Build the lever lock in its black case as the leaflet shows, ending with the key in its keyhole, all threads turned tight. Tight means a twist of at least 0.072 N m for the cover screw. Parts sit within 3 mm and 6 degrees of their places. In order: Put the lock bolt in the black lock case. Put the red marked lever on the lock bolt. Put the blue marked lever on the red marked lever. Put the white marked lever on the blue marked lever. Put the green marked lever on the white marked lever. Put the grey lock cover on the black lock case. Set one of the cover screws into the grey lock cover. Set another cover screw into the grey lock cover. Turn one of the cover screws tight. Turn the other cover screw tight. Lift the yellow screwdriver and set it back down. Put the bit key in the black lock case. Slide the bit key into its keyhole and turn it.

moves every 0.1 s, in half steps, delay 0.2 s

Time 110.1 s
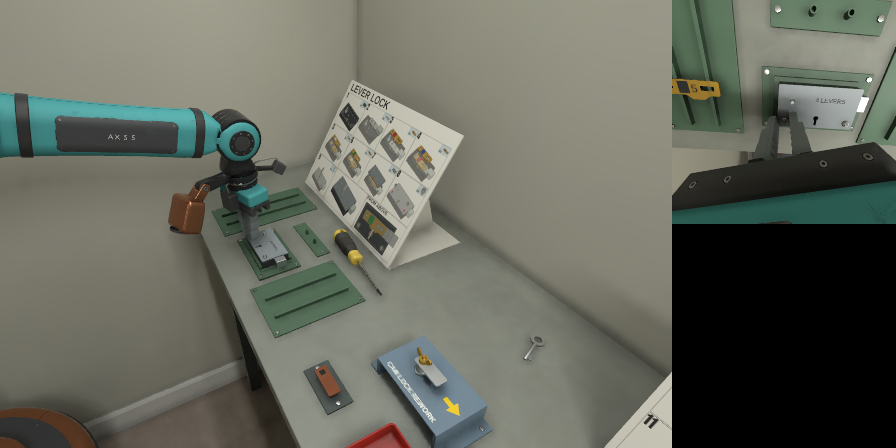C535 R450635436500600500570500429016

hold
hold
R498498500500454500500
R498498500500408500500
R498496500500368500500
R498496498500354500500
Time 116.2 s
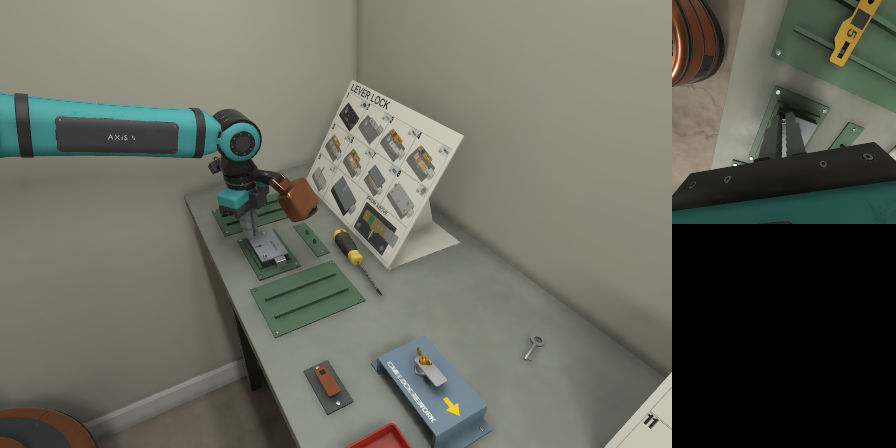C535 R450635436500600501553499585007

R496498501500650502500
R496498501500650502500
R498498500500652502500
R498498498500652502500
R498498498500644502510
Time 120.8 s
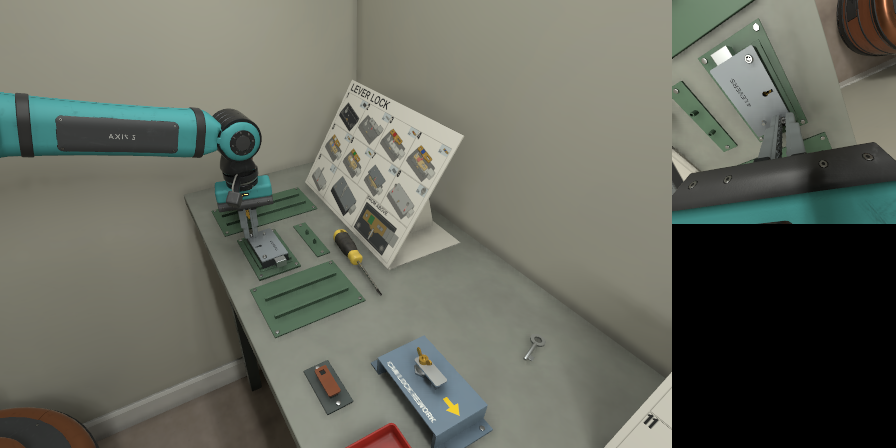C535 R450635436500600500403500476007

R498498498502630500500
R498498498502636500500
R498498498500638500500
R496498501500638500500
R496498501500638500500
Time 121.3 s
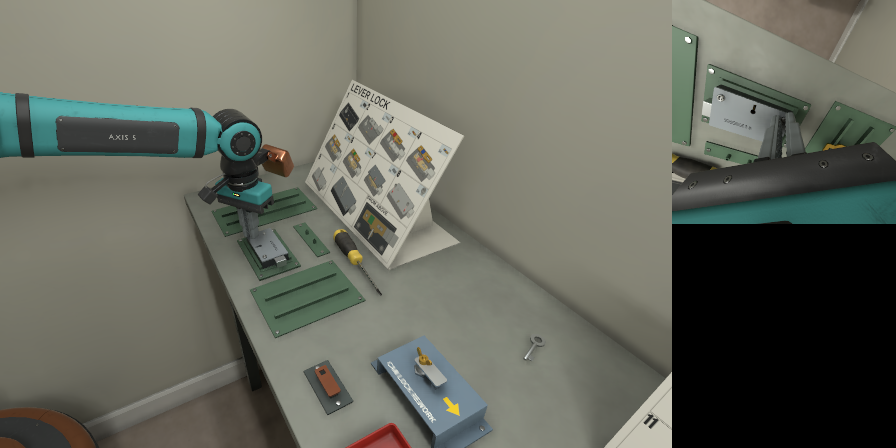C535 R450635436500600501410500544007

R496498501500638500500
R496498501498638500500
R498498498498638500500
R498498498498638500500
R498498498500638500500
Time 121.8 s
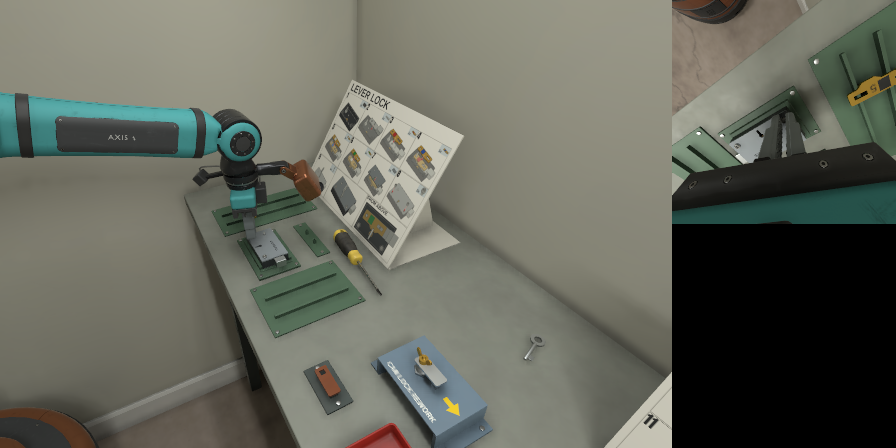C535 R450635436500600501494499600007

R498498498500638500500
R496498501500638500500
R496498501500638500500
R496498501500638502500
R498498500500638502500
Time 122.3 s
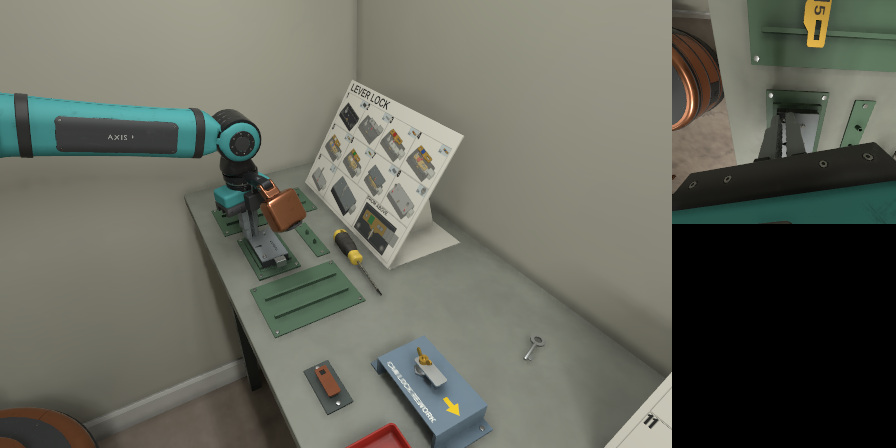C535 R450635436501600501578499563007

R498498500500640502500
R498498500500640502500
R498498498500640502500
R498498498500632502510
R498498498500596502508
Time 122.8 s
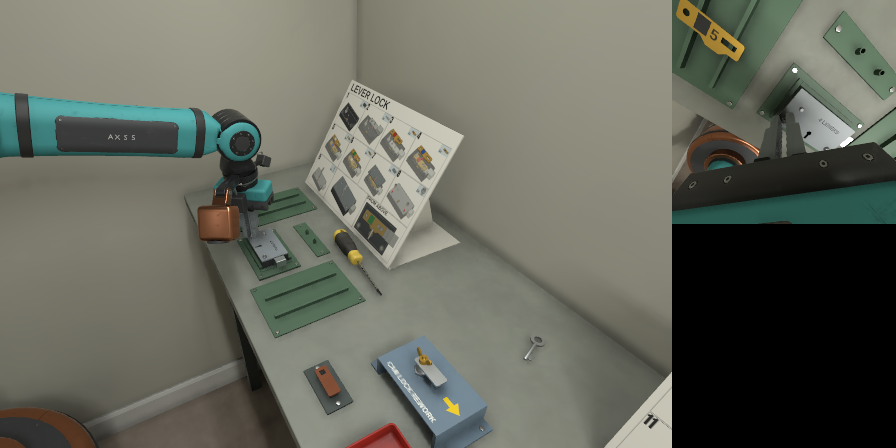C535 R450635436501600500596500472008

hold
R498496500500522500500
R496496501500506500500
hold
hold
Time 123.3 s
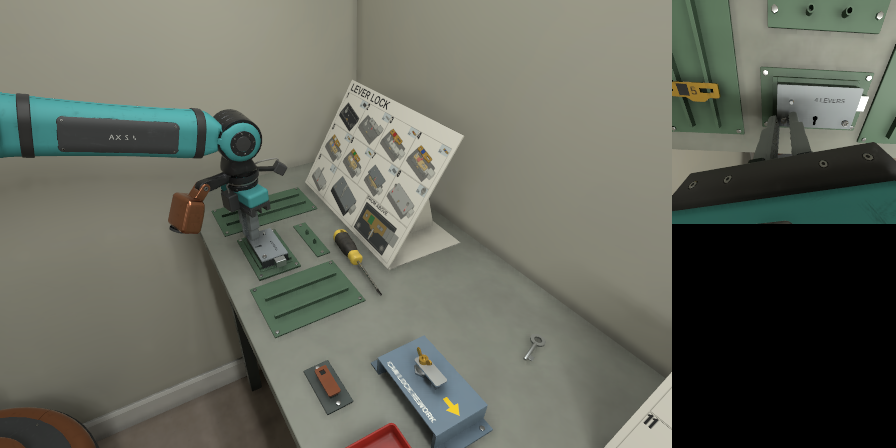C535 R450635436500600500570500428016

hold
R498488498
R502478498500496498526
R524466497493484495500
R551462492487466492500
R592464491476442487500
R621472486467422485500
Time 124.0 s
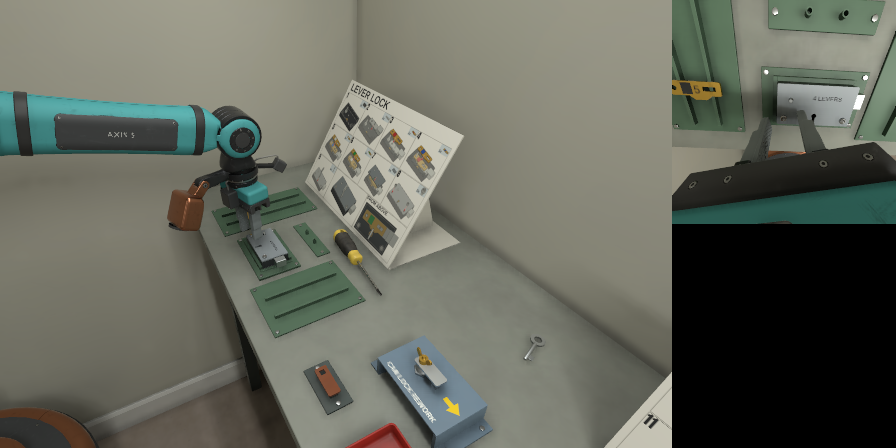C535 R450633436501600500571499430042

R641480483460410486500
R651488482454404489500
R651492482448404491500
R647496485447408496500
R631504487451422497500
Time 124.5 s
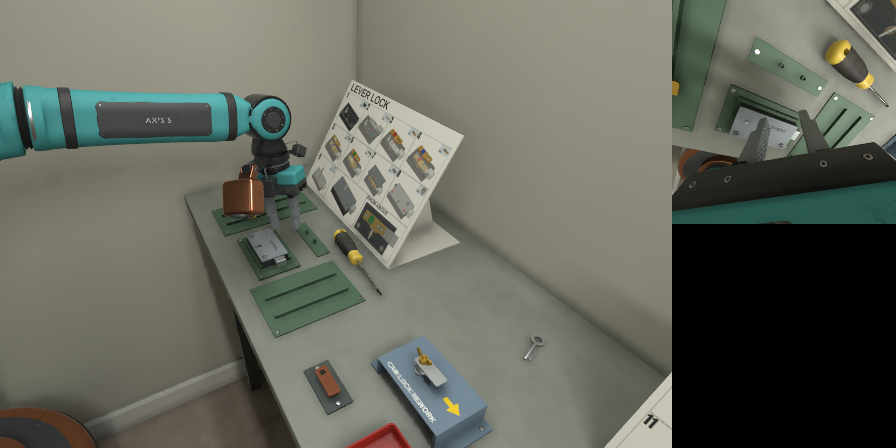C535 R473628433513598482595483474042

R613512487458436500500
R585518490468454501500
R560516493478470499500
R534512497488484498500
R516502498494492499500
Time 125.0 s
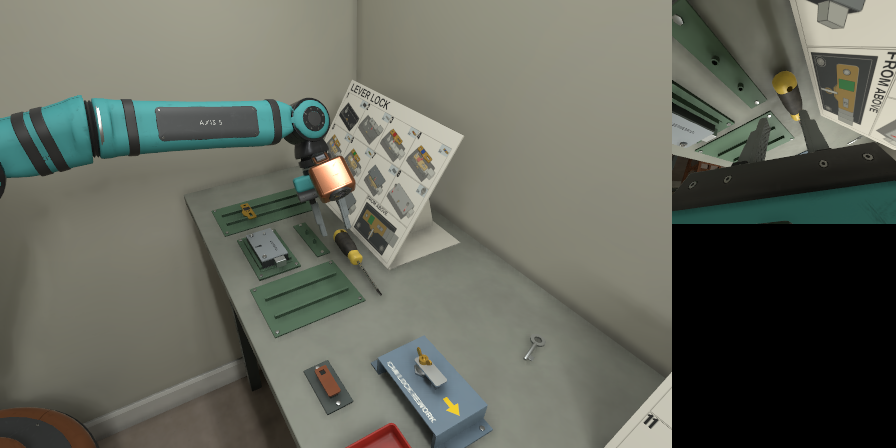C535 R497629430526590464595483528042

R504500499
hold
hold
hold
hold
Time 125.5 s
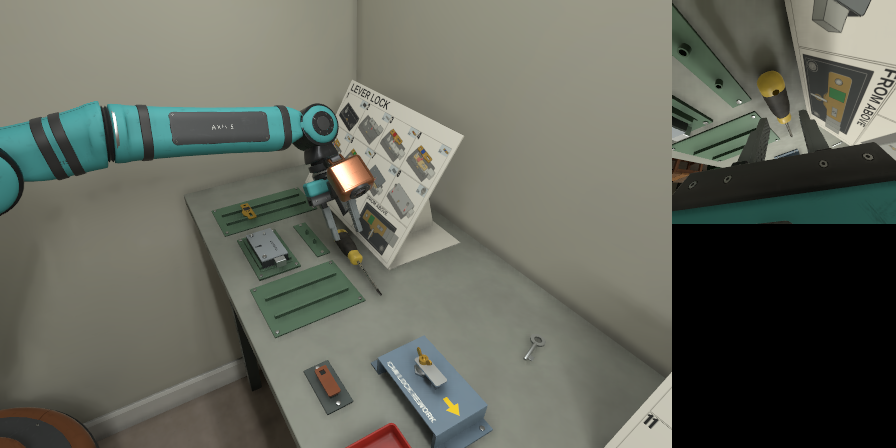C535 R503631429530587460591486538042

R496508503500498498500
R497522505
R497532507
R497536505
R498532502
R496526501
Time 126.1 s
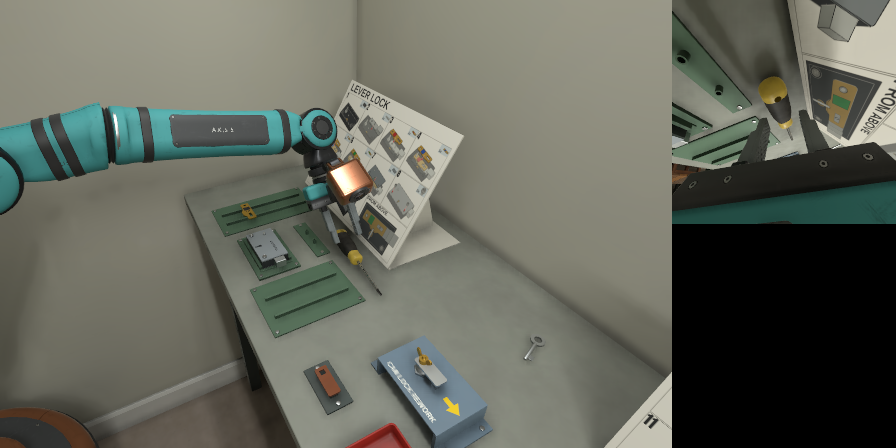C535 R503634430531586460591486539042

R498516498
R498508498
hold
hold
R498498500500498500460
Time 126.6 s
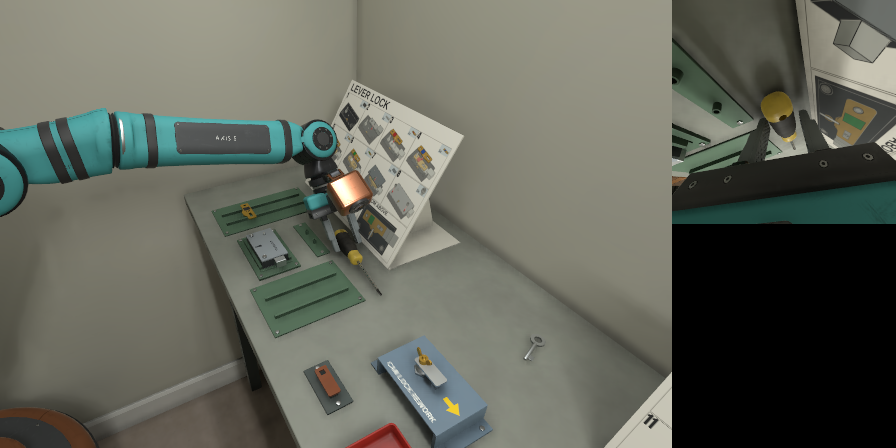C535 R503640430531586460591486539042

R496496501500498500460
R496496501500500500460
R496496501502500500490
R498496498502500500490
R498496498500500500490
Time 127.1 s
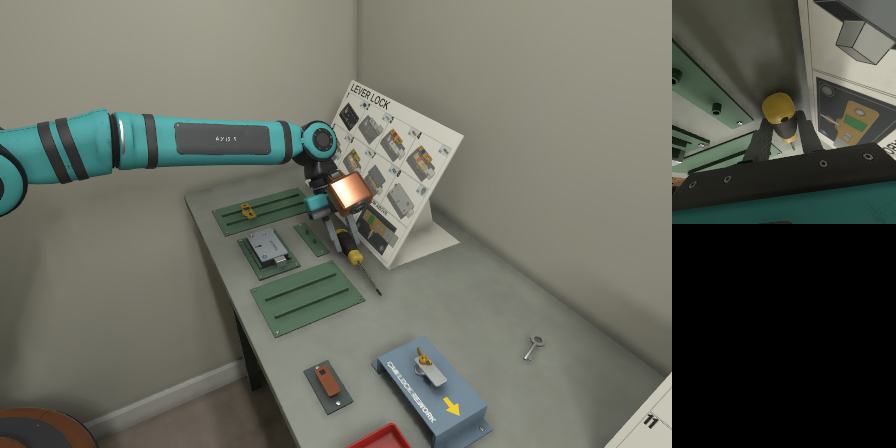C535 R503640430531587460591486540033

hold
hold
hold
hold
hold
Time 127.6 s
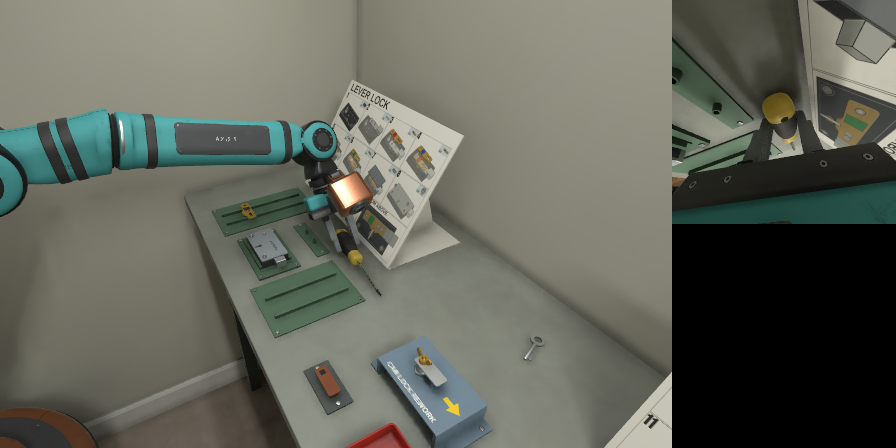C535 R503640430531587460591486540033

R498482500
R498466500
R494444503504502501500
R488430504508502503500
R483420507513504504500
R479418509515504506500
R473422512522506509500
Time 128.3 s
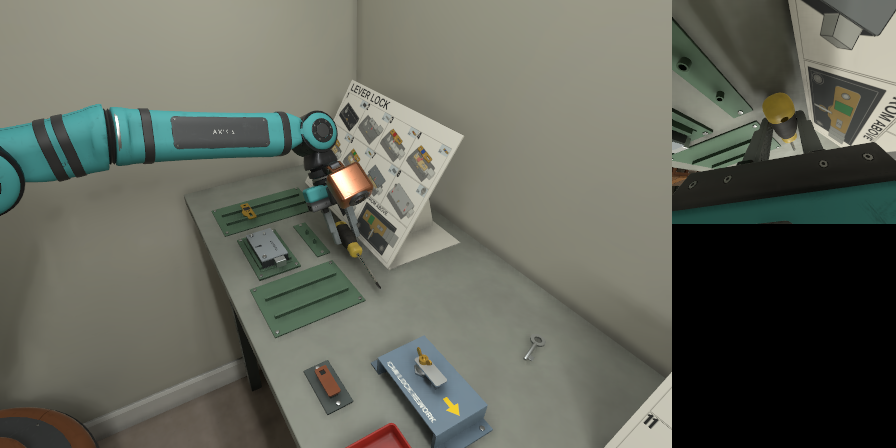C535 R502634431530588462591486539033

R470428515528508512500
R462430514537512515500
R455428513545514516500
R449424509553516518500
R444418506561518519500
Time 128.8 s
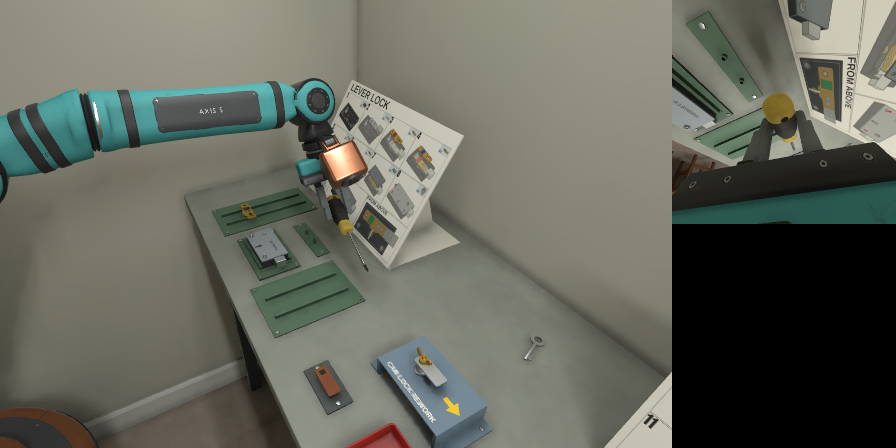C535 R498621433524593473593486534033

R437414499567520518500
R434414489571520518500
R428418478575522517500
R427422470577522515500
R426434462575522513500
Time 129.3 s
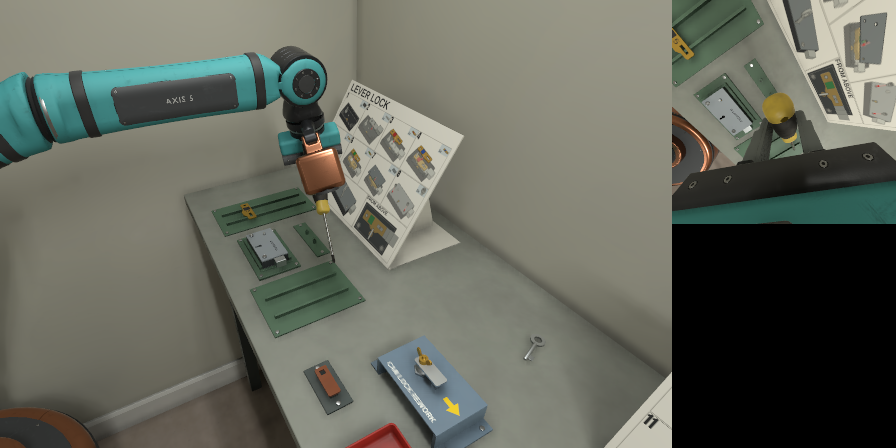C535 R487605434511599513598487515033

R425442458572520510500
R427456456566518507500
R431466458559518505500
R438476461551516503500
R446484465543514502500
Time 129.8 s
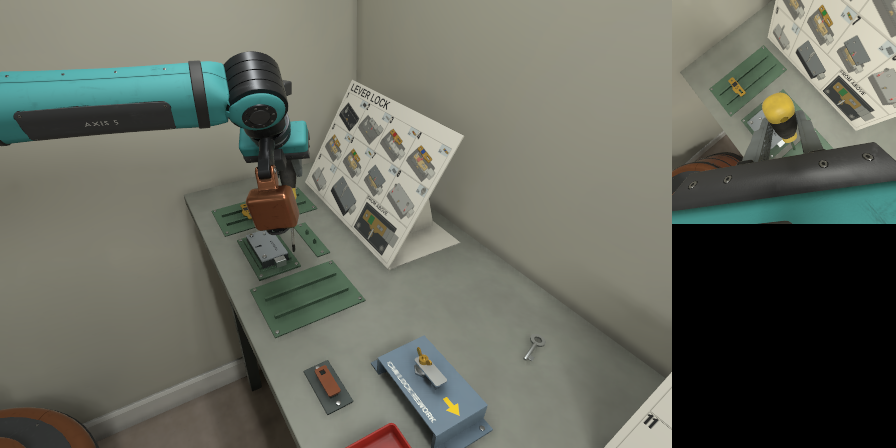C535 R473592428508581558600493496033

R453492470535510501500
R462496475526508500500
R469498480520506501500
R476500485514504500500
R484498490510502501500
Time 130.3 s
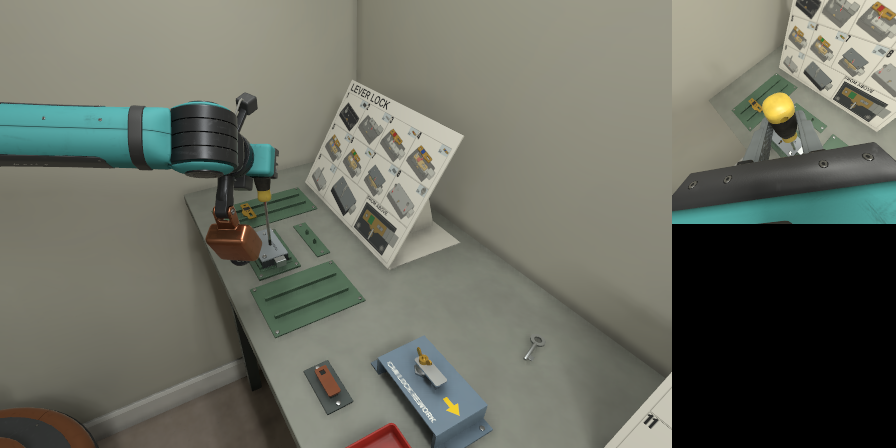C535 R463589422514560579599497485033

hold
hold
hold
hold
R497504494500502500500
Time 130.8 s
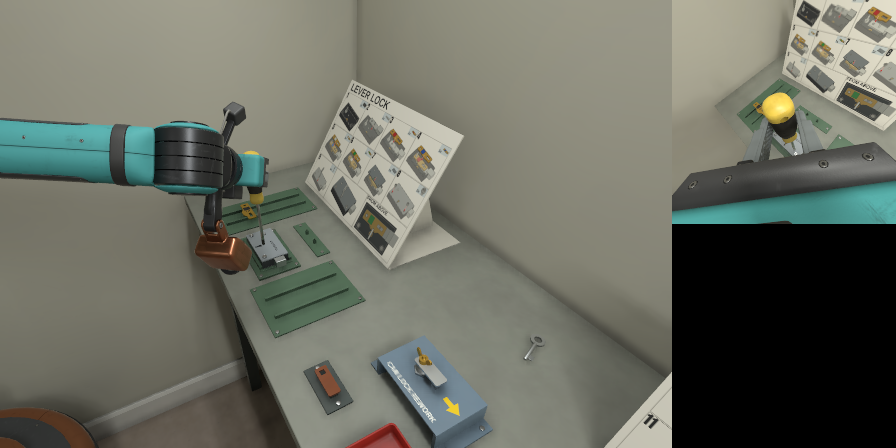C535 R460590420515555582599498483033

R497510492500504500500
R497516492
R495516495
R496516499
R498514498
R498512498
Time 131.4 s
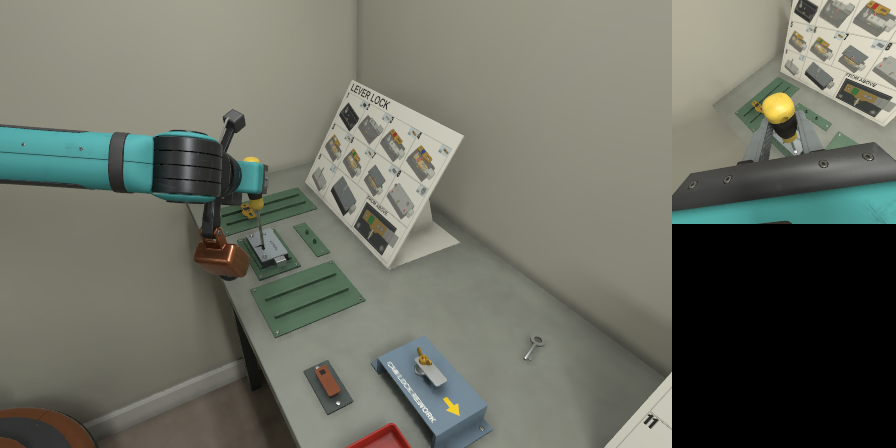C535 R460592419516555582598498482033

R498510498
R498508498
R498508500
R498508500
R498508500
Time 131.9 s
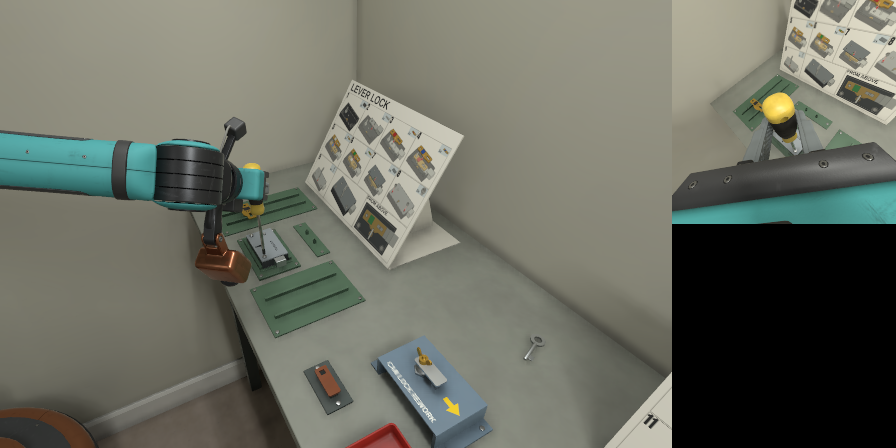C535 R460595419516555582598498482033

R496504499500506500500
R498502498500514500500
R498502500500522500500
R500502500498530500500
R500502500498538500500
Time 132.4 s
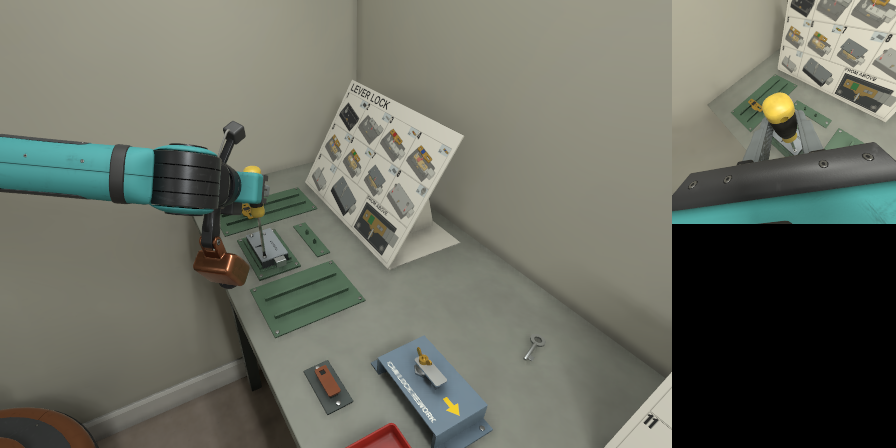C535 R460596419520554582597498478033

R500502500498544500500
R500502500498548500500
R500502498500550502500
R500502498500548502500
R499502496500542502500
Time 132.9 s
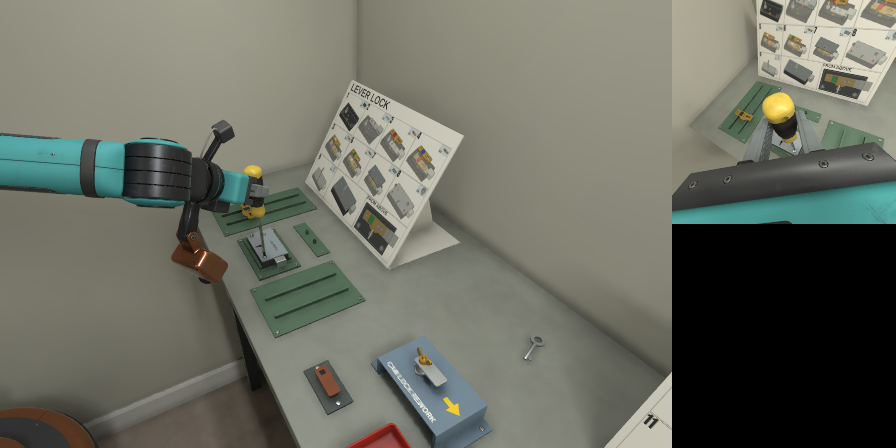C535 R460596419540555573588498453033

R500502498500536502500
R498502498500528502500
R498502498500520502500
R498502498500510502500
R498498498500496502500
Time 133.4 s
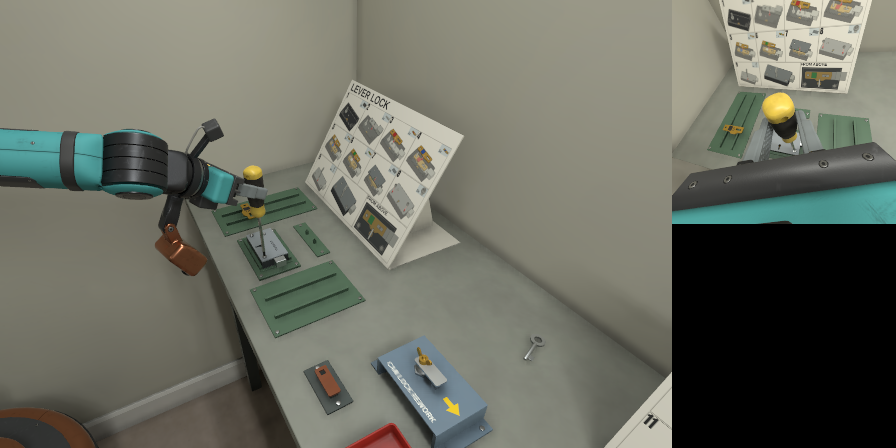C535 R461596419557555561574498433033

R498494500500486502500
R498486500500482500500
R496476501500486500500
R496468501
R496466501
